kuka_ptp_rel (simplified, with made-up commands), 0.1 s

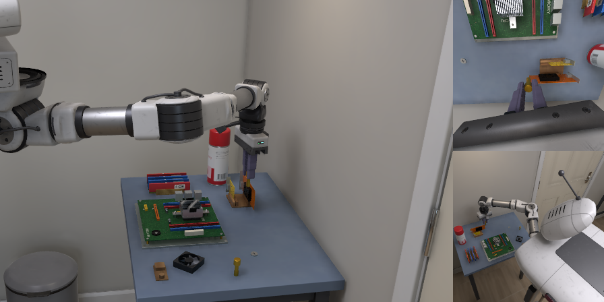R joints 43 99 -96 85 -81 85 -136, 820 -11 125, 1 -1 -100, 6 100 -1, 15. Torso joints 620. Base. Camera 99 -1207 725, 44 82 -36, 89 -46 6

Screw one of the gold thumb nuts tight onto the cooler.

PTP_REL {A1 3.20, A2 0.43, A3 0.50, A4 6.16, A5 -0.30, A6 -0.42, A7 -1.06}
GRIP(11.1)
